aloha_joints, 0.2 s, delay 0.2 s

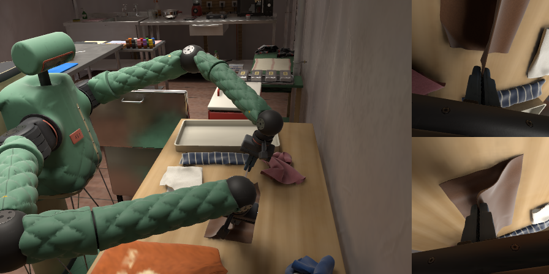R joints 105 64 -107 95 125 -73 125, 786 -391 68, -5 52 -85, -98 15 14, 2. L joints 110 4 -118 69 -50 92 -45, 828 -112 77, -33 14 -93, -93 14 35, 2. Torso joints 504. Base. Camera 799 -1165 746, -10 88 -46, 99 9 -4
[1.914, 0.069, -2.058, 1.201, -0.878, 1.600, -0.785, 0.02, 1.827, 1.113, -1.870, 1.660, 2.181, -1.273, 2.190, 0.02, 0.504, 0.000, 0.000, 0.000]

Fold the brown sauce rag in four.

[1.870, 0.037, -2.059, 1.108, -0.861, 1.657, -0.830, 0.04, 1.796, 1.085, -1.870, 1.614, 2.185, -1.277, 2.169, 0.00, 0.504, 0.000, 0.000, 0.000]
